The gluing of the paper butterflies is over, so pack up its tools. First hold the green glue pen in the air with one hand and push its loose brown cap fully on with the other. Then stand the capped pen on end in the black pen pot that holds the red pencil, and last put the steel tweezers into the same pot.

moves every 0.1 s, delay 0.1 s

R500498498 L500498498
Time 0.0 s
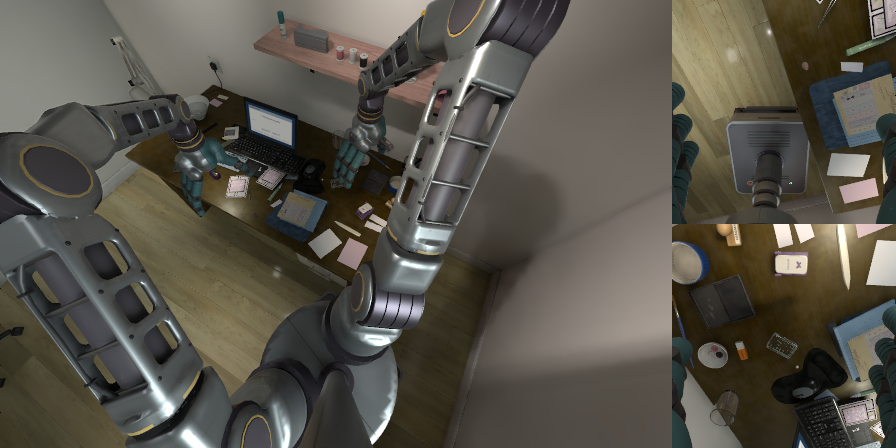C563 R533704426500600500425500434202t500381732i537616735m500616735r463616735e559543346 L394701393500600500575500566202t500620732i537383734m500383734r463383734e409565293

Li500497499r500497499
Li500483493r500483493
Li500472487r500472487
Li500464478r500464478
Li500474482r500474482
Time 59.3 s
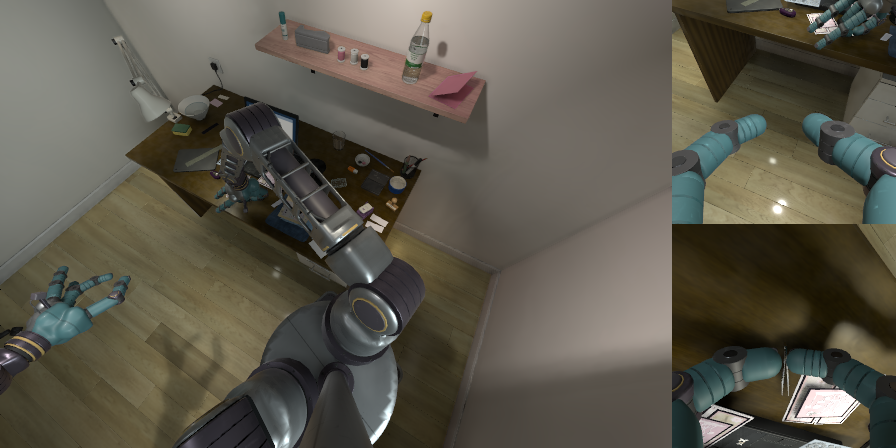C563 R394779431490596524402495478002t500484708i537665706m500514710r463664706e458608366 L306722307516551585599495485039t500535732i537336707m500468734r463336707e358644149

Rt500504500m500495500
Rt500504500
R501499500t500500499i500498501m500498499r500498502
R501500500t500501498i500494505m500497497r500492507
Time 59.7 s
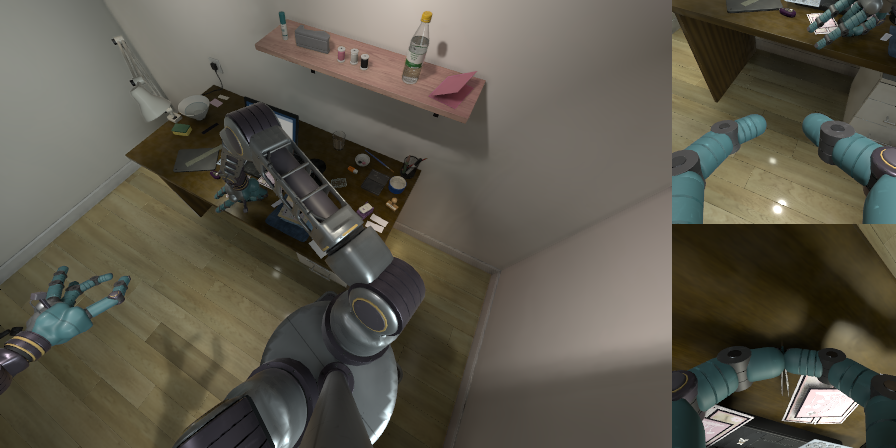C563 R394779431490596524402495478000t500486708i537663707m500511711r463664707e458608366 L306722307516551585599495485039t500535732i537336707m500468734r463336707e358644149

Ri500491508r500490508
Rt500503499i500490508m500496498r500490508
Ri500490508r500490508
Rr500490507
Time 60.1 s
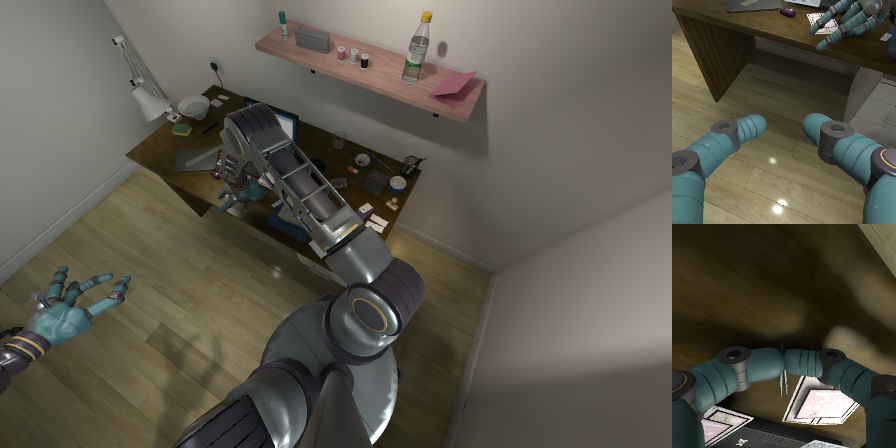C563 R393779431489596524403495478000t500486707i537651718m500510710r463652717e458608366 L306722307516551585599495485039t500535732i537336707m500468734r463336707e358644149

Rt500502499r500489507
hold
Ri500499501r500492505
R504498501
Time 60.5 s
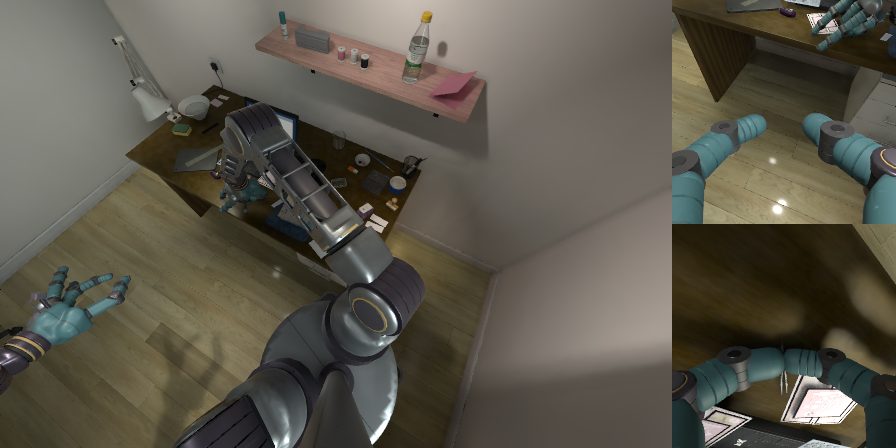C563 R393779430489596524403494478000t500486708i537650719m500510710r463641724e458608366 L306723307516551585599495485039t500535732i537336707m500468734r463336707e358644149

R504495501
R503487500
R502479500
R501474500
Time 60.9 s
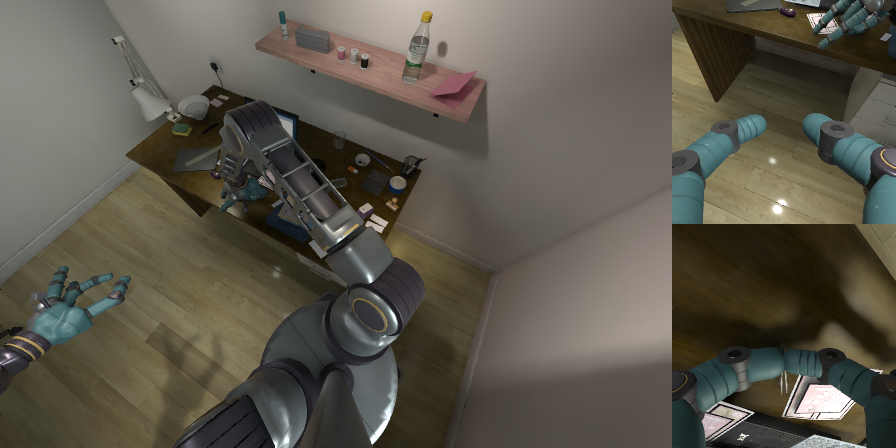C563 R394775430489596525403495478000t500486708i537649719m500510710r463637726e459604365 L306722307516551585599495484039t500535732i537336707m500468734r463336707e358644149

R500474500
R500483499
R501493500
R502499500
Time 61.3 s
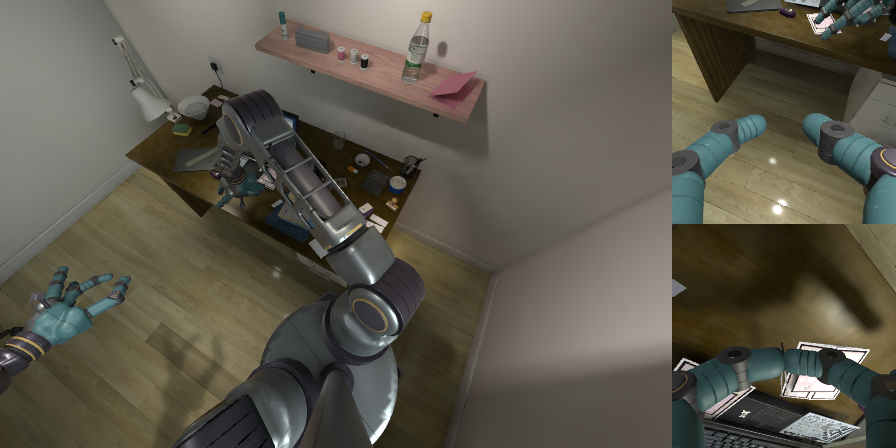C563 R393768431489596525403495478000t500486708i537649719m500510710r463637726e460599365 L306723307516551585599495485039t500535732i537336707m500468734r463336707e358644149

hold
hold
hold
R501498499
R500498499
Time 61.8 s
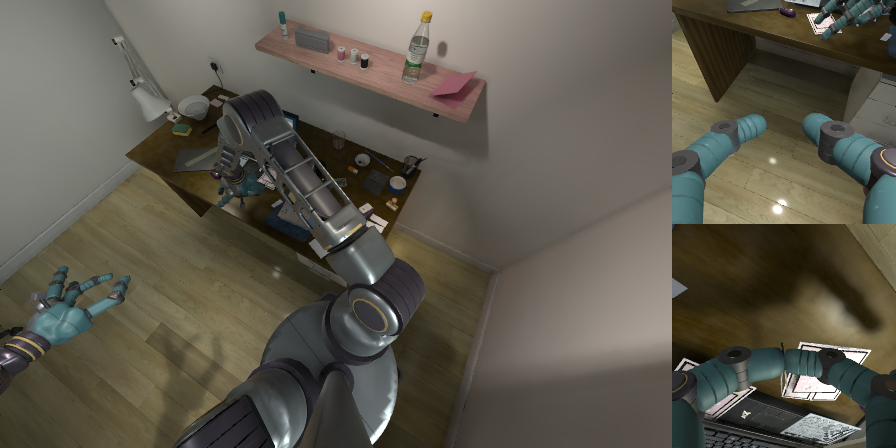C563 R394768431490596524402495478000t500486708i537649719m500510710r463637726e461599365 L306722307516551585599495485039t500535732i537336707m500468734r463336707e358644149

hold
hold
hold
R506488501500498498500
R511477502500495495500
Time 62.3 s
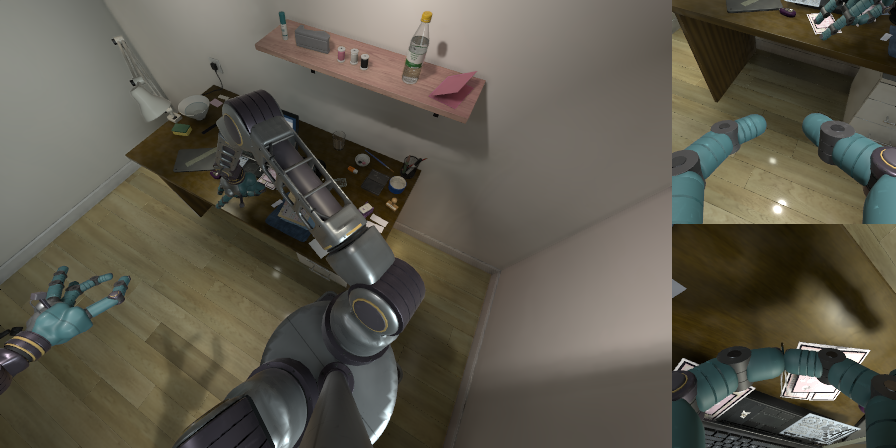C563 R394768430490596524403495478000t500486708i537649719m500510710r463637726e461598365 L306723307516551585599495485039t500535732i537336707m500468734r463336707e358644149

R516463504500491492500
R523457504500489489500
R532460507500488487500
R539469508500487485500
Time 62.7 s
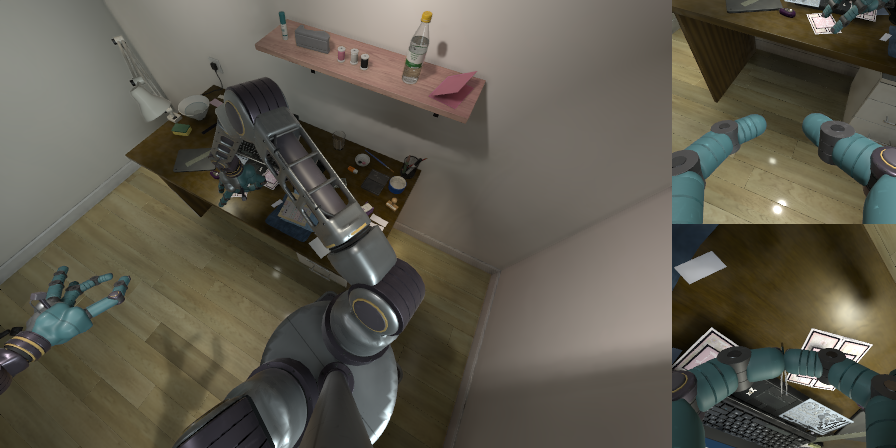C563 R401753432499597524407507465000t500486708i537649719m500510710r463637726e467587364 L306722307516551585599495484039t500535732i537336707m500468734r463336707e358644149

R545480510500487485500
R548487510500487485500
R550490510500488485500e502497499
R548490509501488485500
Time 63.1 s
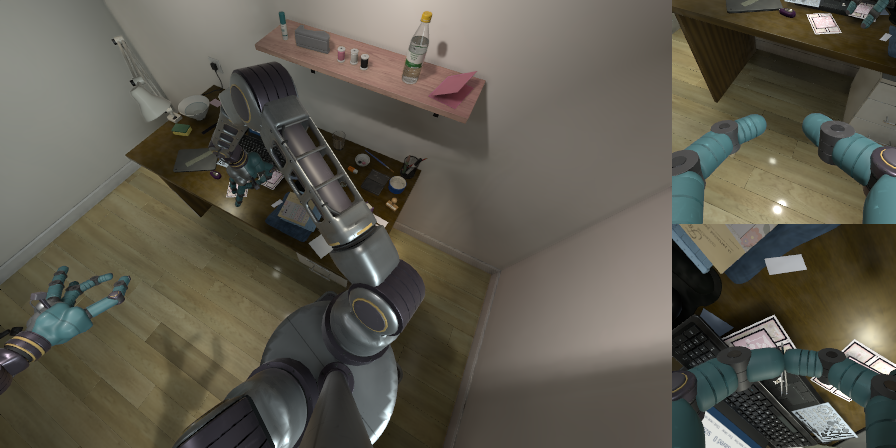C563 R420746435513596526419526447000t500486708i537649719m500510710r463637726e471582364 L306723307516551585599495484039t500535732i537336707m500468734r463336707e358644149

R548490509501487485500
R548490509501487485500
R549491509501487485500
R547491509501487485500
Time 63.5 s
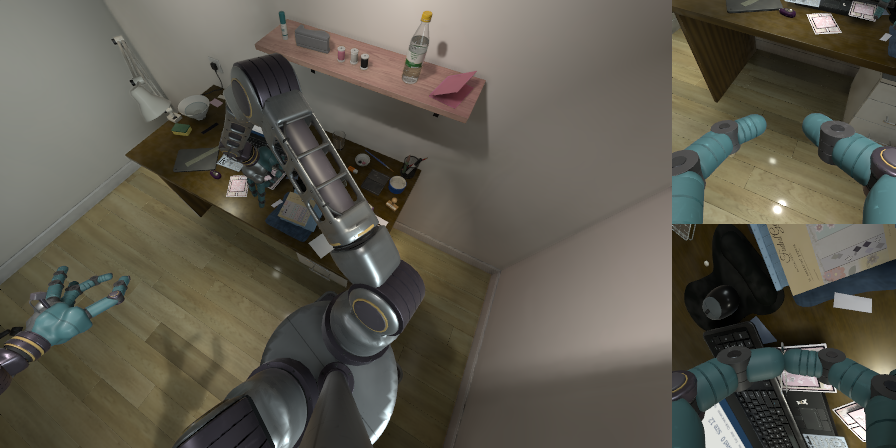C563 R440742439527591531438541433000t500486708i537649719m500510710r463637726e473578363 L306722307516551585599495484039t500535732i537336707m500468734r463336707e358644149

R548491509501488485500
R547491509501488485500
R548491508501487485500
R548491508501487485500
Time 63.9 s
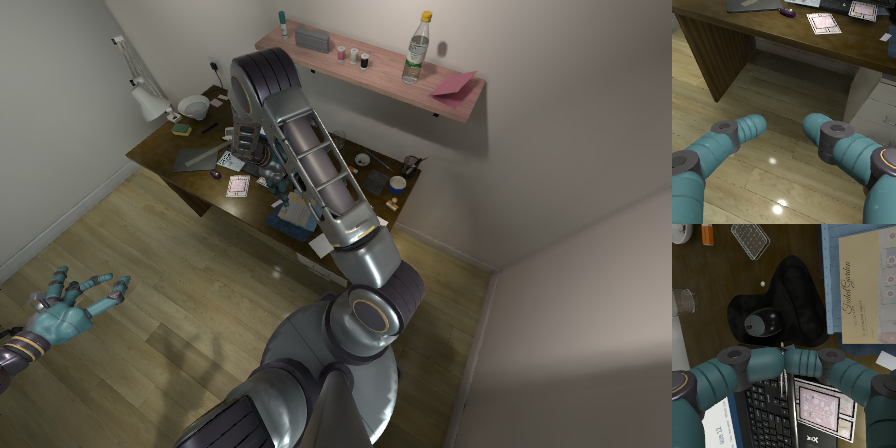C563 R460738443538584538461552424000t500486708i537649719m500510710r463637726e473575361 L306722307516551585599495484039t500535732i537336707m500468734r463336707e358644149

R549491508501487485500
R550491509501488486500
R551491509501488486500e492500495
R552491508500488485500
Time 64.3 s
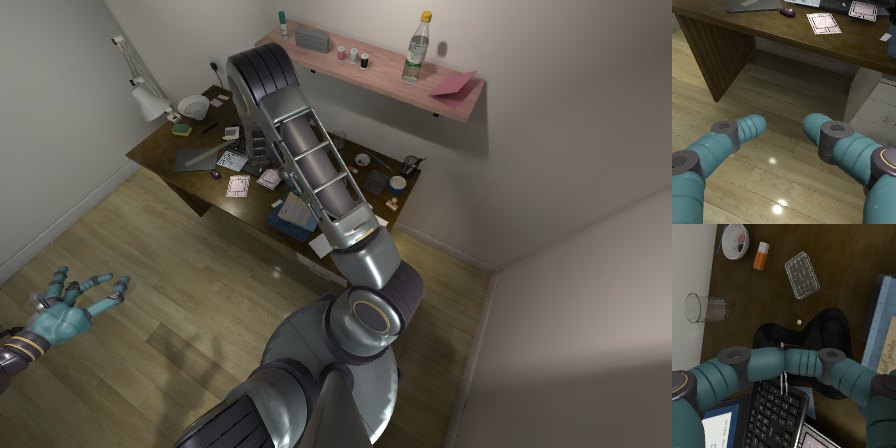C563 R481735447546575547488558419000t500486708i537649719m500510710r463637726e472573359 L306722307516551585599495484039t500535732i537336707m500468734r463336707e358644149

R552491507500488485500
R552492507500488485500
R553492507500488485500
R554492507500488485500
